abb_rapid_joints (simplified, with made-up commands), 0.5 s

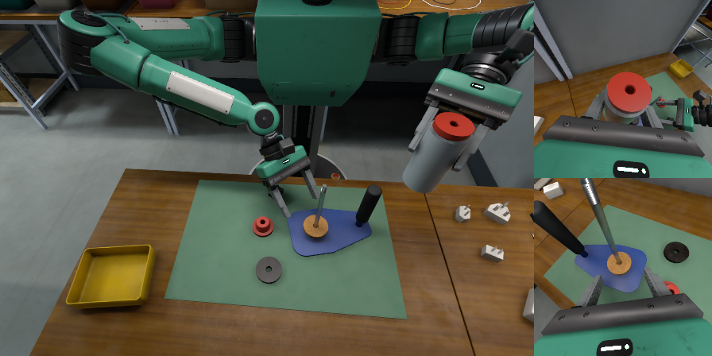R joints 116 34 -118 126 -126 43 73, 548 -23 70, 54 45 -71, 64 -76 0, 76. L joints 130 58 -104 121 87 -49 -142, 586 176 290, 69 -45 -57, -54 -84 1, 58. Torso joints 540. Base. Camera 910 -55 621, -61 -7 -79, -8 100 -3
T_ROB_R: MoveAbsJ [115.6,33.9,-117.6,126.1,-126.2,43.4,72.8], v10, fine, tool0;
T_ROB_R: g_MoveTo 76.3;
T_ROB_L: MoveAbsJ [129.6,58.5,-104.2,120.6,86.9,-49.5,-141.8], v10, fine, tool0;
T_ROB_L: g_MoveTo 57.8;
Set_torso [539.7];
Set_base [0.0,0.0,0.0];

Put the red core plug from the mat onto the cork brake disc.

T_ROB_R: MoveAbsJ [118.7,50.2,-124.3,130.2,-122.9,37.5,58.2], v300, fine, tool0;
T_ROB_L: MoveAbsJ [129.5,58.5,-104.3,120.6,86.8,-49.4,-141.7], v10, fine, tool0;
T_ROB_L: g_MoveTo 51.6;
Set_torso [540.6];
Set_base [0.1,0.1,0.0];
